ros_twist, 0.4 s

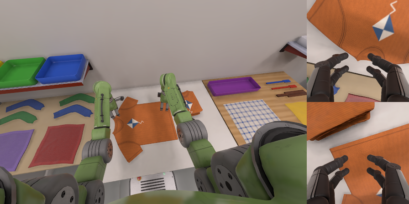R 543 -154 908, -1 0 -100, -96 26 1, 46, tips 18 -31 147, 18 31 147, -18 31 147, -18 -31 147. L 536 202 908, 0 0 -100, -97 -25 0, 46, tips 18 31 147, 18 -31 147, -18 -31 147, -18 31 146. Base. Head -8 55. Camera 105 -10 1605, 57 -8 -82, -14 -99 0

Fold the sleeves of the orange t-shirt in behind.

right_twist: {linear: {x: 0.028, y: -0.050, z: -0.037}, angular: {x: 0.00, y: 0.00, z: 0.45}}
right_gripper: {position: 0.046}
right_thumb: {thumb_x: 0.000, thumb_y: 0.000, thumb_z: 0.000}
right_index: {index_x: 0.000, index_y: 0.000, index_z: 0.000}
right_middle: {middle_x: 0.000, middle_y: 0.000, middle_z: 0.000}
right_ring: {ring_x: 0.000, ring_y: 0.000, ring_z: 0.000}
left_twist: {linear: {x: 0.043, y: -0.045, z: -0.035}, angular: {x: 0.01, y: 0.00, z: -0.44}}
left_gripper: {position: 0.046}
left_thumb: {thumb_x: 0.000, thumb_y: 0.000, thumb_z: 0.000}
left_index: {index_x: 0.000, index_y: 0.000, index_z: 0.000}
left_middle: {middle_x: 0.000, middle_y: 0.000, middle_z: 0.000}
left_ring: {ring_x: 0.000, ring_y: 0.000, ring_z: 0.000}
cmd_vel: {linear: {x: 0.000, y: 0.000}, angular: {z: 0.000}}
head: {pan: 0.00, tilt: 0.00}
